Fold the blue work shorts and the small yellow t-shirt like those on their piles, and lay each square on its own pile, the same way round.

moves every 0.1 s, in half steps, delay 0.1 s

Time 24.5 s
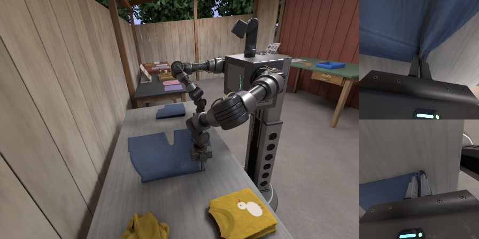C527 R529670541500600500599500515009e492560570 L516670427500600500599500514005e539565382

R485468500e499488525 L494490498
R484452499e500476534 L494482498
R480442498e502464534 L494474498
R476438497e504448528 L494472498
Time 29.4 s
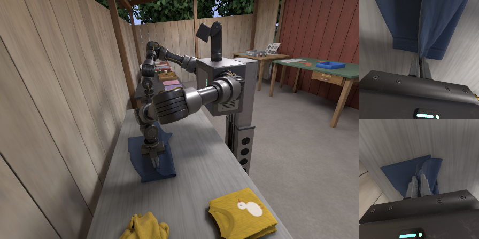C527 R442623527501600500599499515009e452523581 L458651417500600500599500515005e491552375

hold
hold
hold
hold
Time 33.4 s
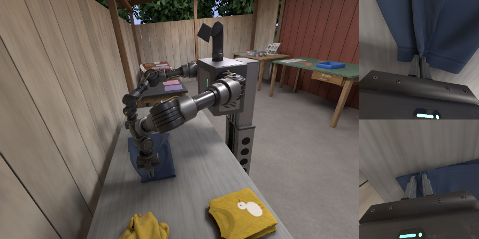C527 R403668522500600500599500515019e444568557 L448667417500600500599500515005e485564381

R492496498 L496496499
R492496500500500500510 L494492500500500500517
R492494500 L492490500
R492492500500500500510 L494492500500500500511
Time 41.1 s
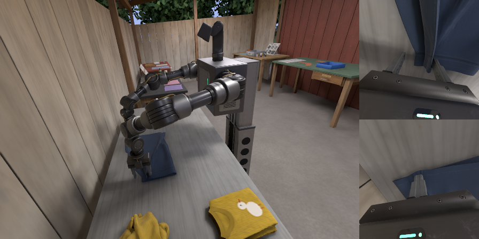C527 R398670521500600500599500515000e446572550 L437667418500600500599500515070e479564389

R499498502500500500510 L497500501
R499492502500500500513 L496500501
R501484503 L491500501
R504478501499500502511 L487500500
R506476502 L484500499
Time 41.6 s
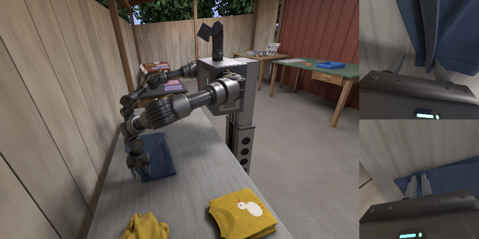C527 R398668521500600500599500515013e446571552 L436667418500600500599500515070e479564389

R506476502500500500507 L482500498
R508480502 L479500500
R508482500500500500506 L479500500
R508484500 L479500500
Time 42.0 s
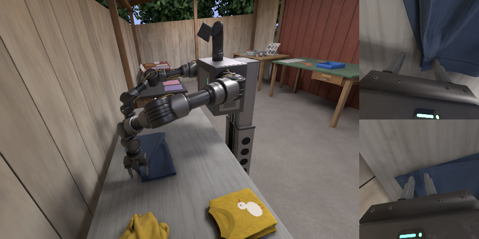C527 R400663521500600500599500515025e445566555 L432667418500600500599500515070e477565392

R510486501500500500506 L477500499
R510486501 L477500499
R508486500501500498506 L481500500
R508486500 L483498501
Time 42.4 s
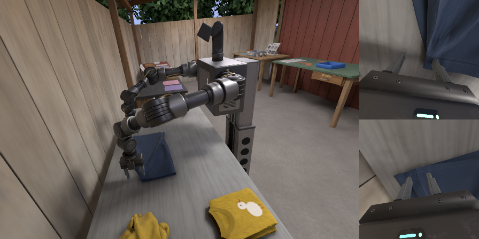C527 R402660522500600500599500515037e444563558 L427667417500600501599500515070e475565396

R510490501500500500507 L485498500
R508492502 L490500499
L494500500
hold
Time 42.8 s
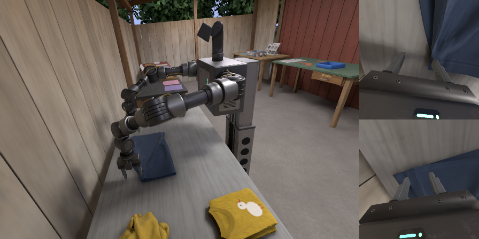C527 R403658522500600500599500515050e444561560 L424667417500600500599500515070e474566399

hold
hold
R502494501500494500500 L502492501500494500500
R502486501500486500500 L502482501500486500500
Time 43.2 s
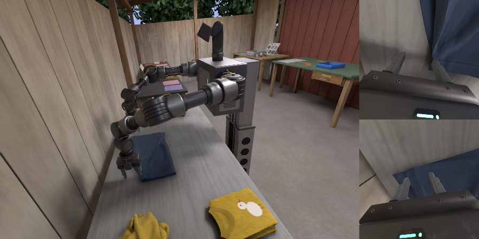C527 R403658522500600500599500515050e444561560 L424667417500600500599500515070e474566399

R500476500500482500500 L505470504499482502500
R500470500500482500500 L509462505500482500497
R502466501500482500500 L511456504500482500500
R500464500500482500500 L509454505500484500500e506464487
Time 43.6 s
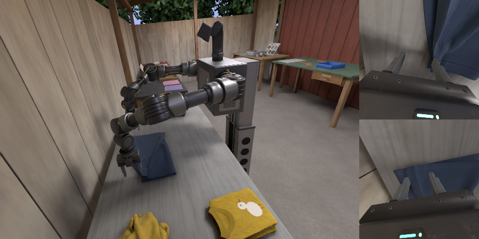C527 R403653522500600500597500526050e444558561 L425661418500600500597500526070e475563396

R500470500500484500500 L510458507500484500500
R499474502500484500500 L510464509500482500500
R499482502501482498500 L511474512500482500500
R499486497500482500500 L509480518500482500500
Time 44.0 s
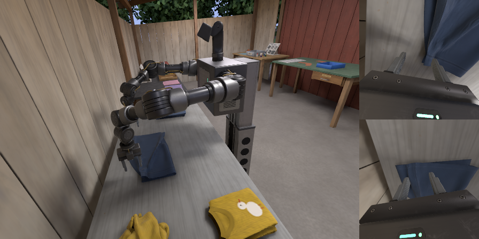C527 R403647522500600500592500538050e444552562 L427652419499600500593501538067e476557394

R499490496500484500500 L508484528501482498497
R497490495500484500500 L508484540501484498500
R496490492500482500500 L507484552498484499500
R496490492500482500503 L506484561498484499496
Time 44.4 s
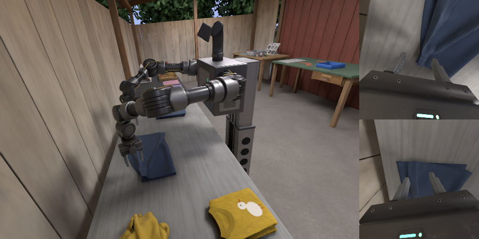C527 R403644521500600500587500549050e445550560 L429649425500600500587500550066e476555395

R497490491500482500500 L506484567500482500500e482492538
R495490490500484500500 L507486571500482500500e483476541
R493492487500484500500 L504486579500484500500e481478548
R493492487500484500500 L503486583500484500500
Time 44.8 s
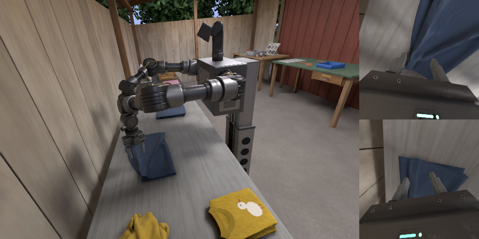C527 R402642519500600500580500560053e445548557 L430645439500600499580501561062e472553402

R493492487500482500500 L503486585500482500500e479490560
R493494487500482500500 L504488587500482500497e480480569
R493494487500482500500 L502488587500484500500
R493492487500484500500 L502490587500484500500
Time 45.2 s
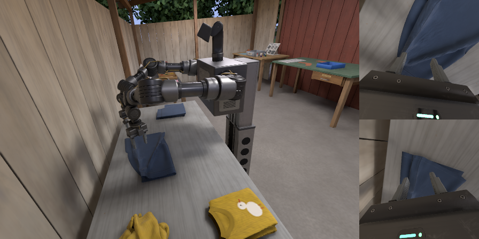C527 R400641516500600500571500570053e446548553 L430643457500600499571501570062e468550415

R494492486500484500500e502504486 L503492585502484501500
R494494486500482500500e502510482 L503492583502482501500
R493496487500482500500e503510484 L501492576500482500500e492488571
R493498487500482500500e503508484 L501492576500484500500e496484572
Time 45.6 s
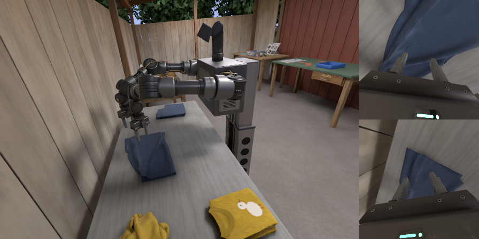C527 R399639514501600500562499579053e446549549 L431641475500600500562501579059e465550429

R494498492500484500500e503506484 L502492566500484500497e499492565
R496496492500484500500e502506486 L500492561500482500500
R497496491500484500500 L500494548500482500500
R497498491500482500500 L500498540502484501500
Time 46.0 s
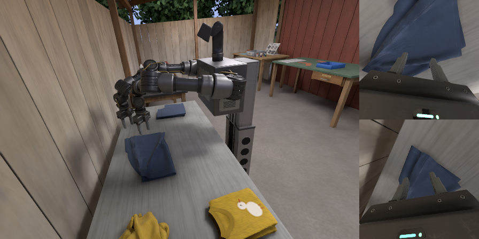C527 R398639512501600500551500586053e447550546 L431639489500600499551501586059e464548443

R497498495500482500500 L502498528500484500500
R501498498500484500500 L502498515500484500500
R500498500500490500500 L501500509500490500500
R500500500 L499500502
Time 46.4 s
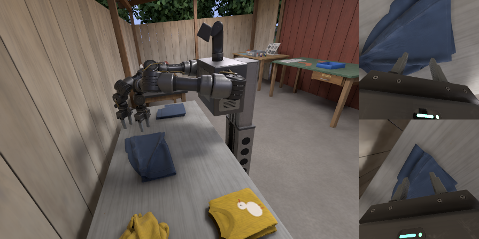C527 R397639510501600500540500592053e448550544 L431639496500600499541501591056e465549449

hold
hold
B500500501
B499500507
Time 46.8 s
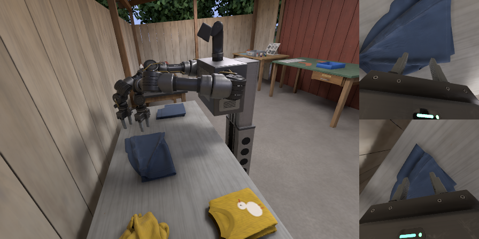C527 R397639510501600500539500592053e448550544 L431639496500600499539501592056e465549449

B497500519
R501498496 B495500534
B493500546
R502498492 L502498494 B491500557
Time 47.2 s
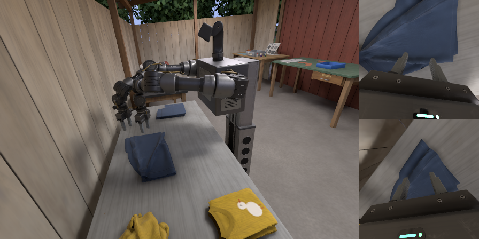C527 R398639502501600500534500594053e447550538 L433639490500600499534501594056e469549445

B489499565
L503500499500498500500 B488499572
B488499575
B488499576
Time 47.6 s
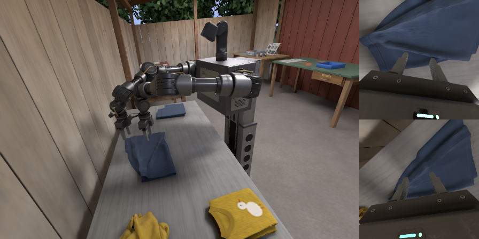C527 R407639471501600500516500599053e448550516 L443639465500600499516501599056e487549428

R501500498 B488499575
B489499569
B490499562
R498500506 B491499554
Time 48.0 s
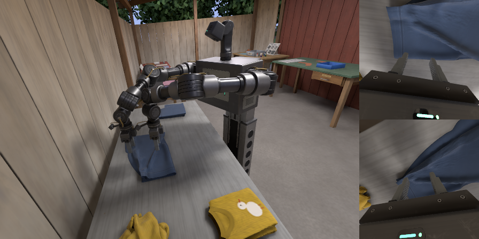C527 R424639438501600501494499600053e455550491 L461639441500600500493500600056e511550414

B493500543
B495500530
R497500501 L497500503 B498500516
R495500503 L497500503500502500500
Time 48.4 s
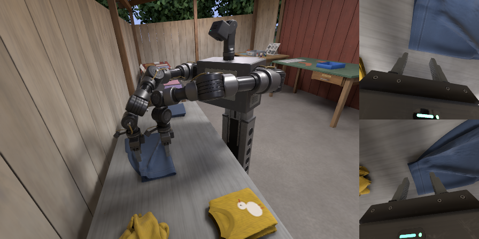C527 R438638421500600501480499598053e461550477 L474639428500600500480500598056e527550408

L497500503
hold
hold
hold
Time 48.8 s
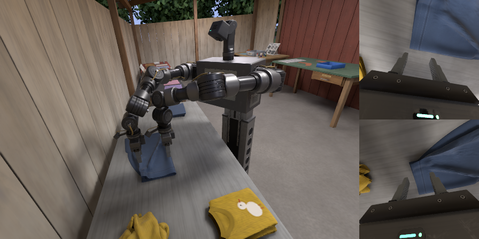C527 R438639420501600501480500598053e461550476 L474639428501600500480500598056e528550408

hold
hold
R499500502
hold
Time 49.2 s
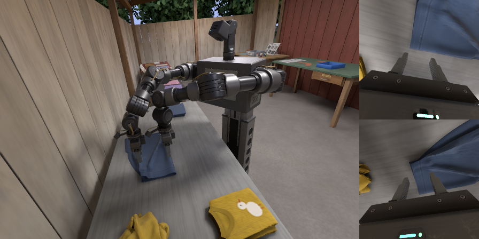C527 R438639420501600501479500598053e461550476 L474639428500600500480500598056e528549408

hold
R500506500500500500503 L500506500
R500514500500500500504 L500514500
R499526502 L499526502
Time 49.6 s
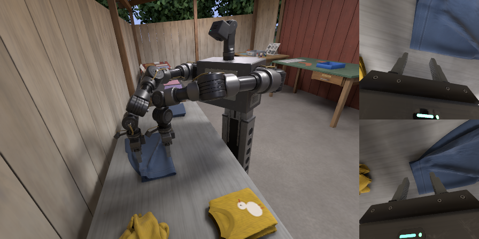C527 R438639420501600501480500598053e460550476 L474639428500600500480500598056e528550408

R499534502 L497534501500500500503
R499544504 L497542501
R499548502e501542496 L497548501
R499554502e503548497 L499552502
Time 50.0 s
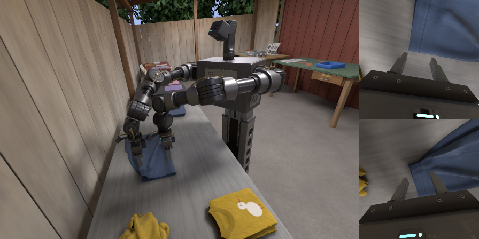C527 R438646421501600501480500598057e460555476 L474646428501600500480500598059e527555409

R497554501499502502503e504542495 L497554501
R497550501e506538495 L497550501
R499548502497500501504e503538499 L499548502499500502503
R501542504e503534499 L499542502
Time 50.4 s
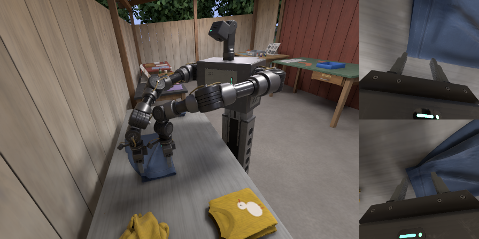C527 R437657421500600500480500598060e461564475 L473657428501600500480500598059e526563411

R497532501e505526497 L498532499
R500526500e508522496 L499526502
R500520500e505518497 L502520501
R501512498e505510497 L500514500
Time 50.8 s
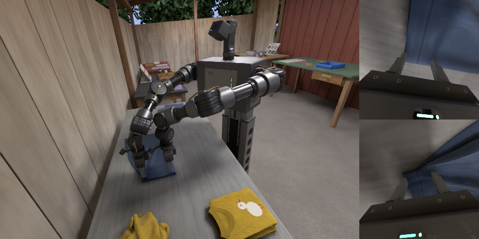C527 R437665422500600500480500598062e463571475 L473665429500600500480500598062e525568412

R502512501e506512495 L500510500
Re503504499 L500504500
hold
hold
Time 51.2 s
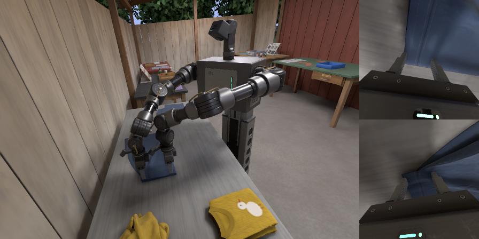C527 R437667421500600500480500598062e464573474 L473667428500600500480500598062e525570413

hold
R500500500 L500500500
R500504500 L500504500
R500506500 L500506500
R500508500 L500506500
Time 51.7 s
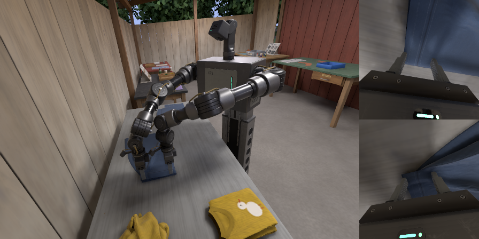C527 R437668421500600500480500598062e464573474 L473668428500600500480500598062e525570413

R500506500 L500506500
R500506500 L500506500
R500506500 L500506500
R502508501 L500506500
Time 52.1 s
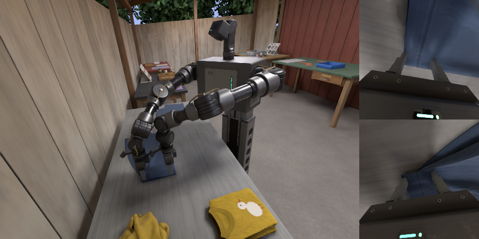C527 R437669421500600500480500598062e464574474 L473669428500600500480500598062e525571413

R502508501 L502506501
R500508500 L502506501
L500508500
R502506501
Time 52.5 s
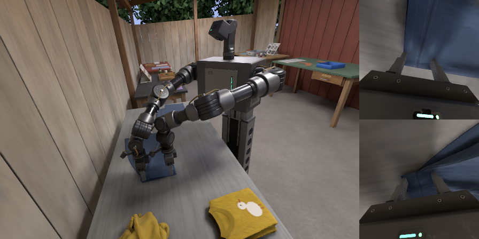C527 R437670421500600499480501598062e465575474 L473670429500600500480500598062e525572413

R502508501503500499492 L501506498501500498493
hold
hold
L501506498500502500500
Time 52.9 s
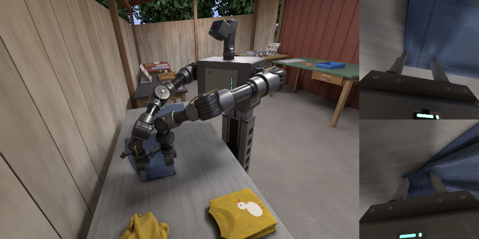C527 R437670421500600500480500598055e466576473 L473670429500600500480500598056e525572414

L501506498
L501508498
R499508502500500500496 L501508498500500500495
L501506498
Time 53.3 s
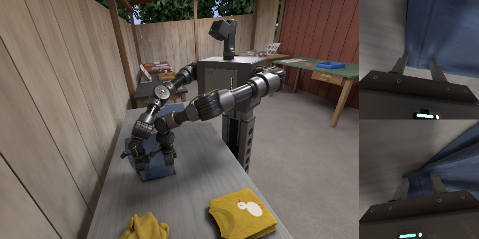C527 R437670421500600499480501598051e466576473 L473670429500600501481499598051e525572414

hold
hold
R501506503502502501494 L501508498498500499494
hold
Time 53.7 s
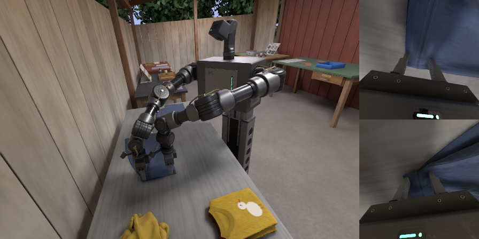C527 R437670421500600499480501598046e465576474 L473670429499600501481499598046e525572413

R499508502
L501506496
R499508502503498499494 L501506496499500497494
L501508498
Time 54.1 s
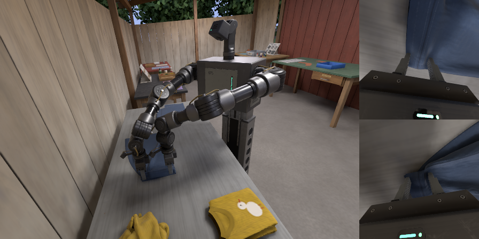C527 R437670421500600499481501598040e465576473 L473670429499600500481500598040e525572413

R499508502502500501500 L501508498
hold
R499508504502500501494 L501508498500500500495
hold
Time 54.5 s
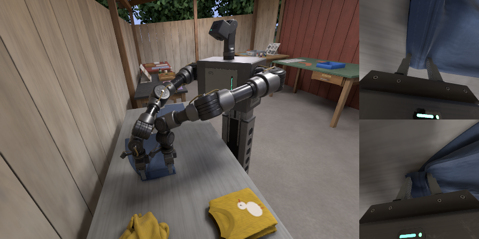C527 R437670421500600499480501598035e466576473 L473670429500600500481500598036e525572414

L501508496
hold
R499508502502500501495 L501508496499500497493
hold
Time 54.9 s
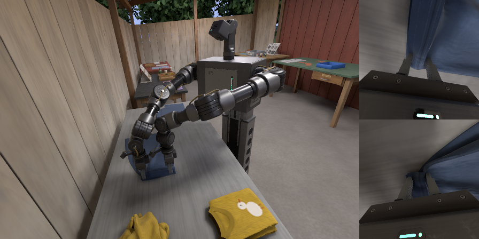C527 R437670421500600499480501598031e466576473 L473670429499600501481499598030e525572413

hold
hold
R499508502501500498493 L501508496500500500495
hold
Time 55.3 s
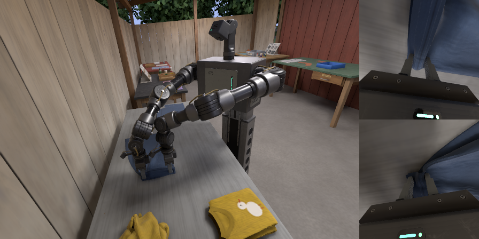C527 R437670421500600499480501598025e466576473 L473670429500600500481500598026e525572414

hold
hold
R499508502502500501495 L501508498498498499493
hold
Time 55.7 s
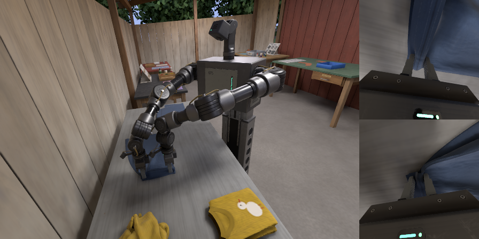C527 R437670421500600499480501598020e465576473 L473670429499600501481499598020e525572413

hold
hold
R501508504502500501493 L501508496501500498494
hold
R499510502
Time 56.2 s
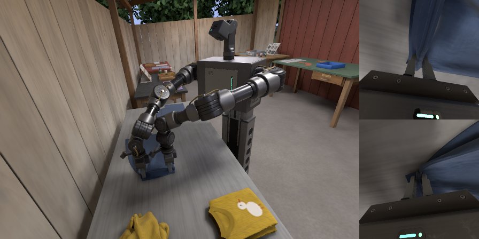C527 R437670421500600499480501598015e465576473 L473670429499600501480499598017e525572413

L503508499498500499500
R499508502503500499495 L501508498498500499491
L501508498499500497491
L501508498501502498494
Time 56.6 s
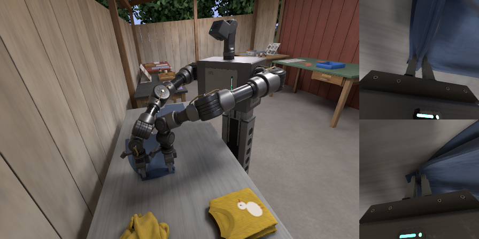C527 R437670421500600500480500598011e466576473 L473670429499600500480500598015e525572413

R499508502500500500500
R499508502500502500494 L501508498500500500500
R499508502500502500494
hold
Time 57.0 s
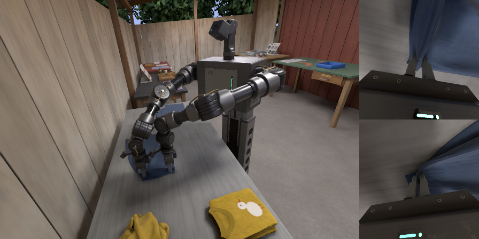C527 R437670421500600499481501598006e465576473 L473670429500600501480499598015e525572414

hold
hold
R499508502502498501490
hold
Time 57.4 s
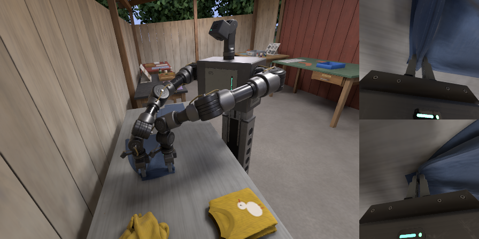C527 R437670421500600499481501598005e465576473 L473670429499600501480499598015e525572413

hold
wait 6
R498502499500500500510
R498502499500500500504
R498504499500500500512
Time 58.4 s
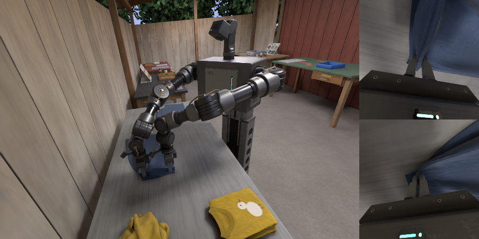C527 R438669421499600500480500598005e465575473 L473670429500600501480499598015e525572413

hold
hold
hold
hold
